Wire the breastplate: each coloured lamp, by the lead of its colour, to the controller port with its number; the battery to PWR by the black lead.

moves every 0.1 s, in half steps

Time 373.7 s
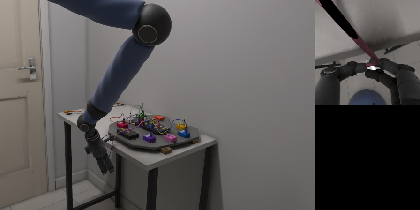C515 R451657536527592527545513412000t500488658i515513661m485504657e494497461

R481426484
R484394488
R492374494t500506497i500488494m500499500e517432446
R495370497500500500500t500508496i500487493m500497499e514430451
R503366503502500499500t500509495i500486492m500496498e509432446
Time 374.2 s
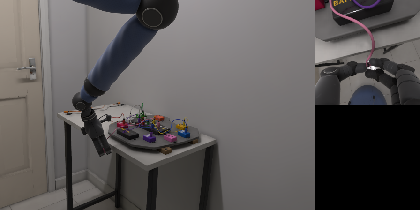C515 R449631534527592528545513412000t500488658i515513661m485504657e498483449

R512368505502500499500t500510494i500485491m500496498e505436441
R520370507502500499500t500511493i500483490m500496497e502438437
R528370511504500499500t500512493m500496497e500438436
R541376514t500513493i500482490m500495498
R554384517504502499500
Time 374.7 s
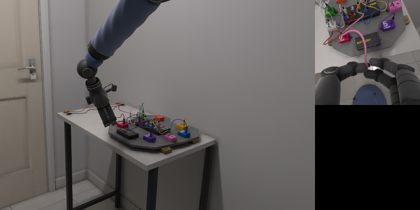C515 R454601535527591531545516412000t500489658i515513661m485502656e498467433

R578406523
R600428527504500499500
R616456532504500499500
R620476533504500499500
R625486533506500498500
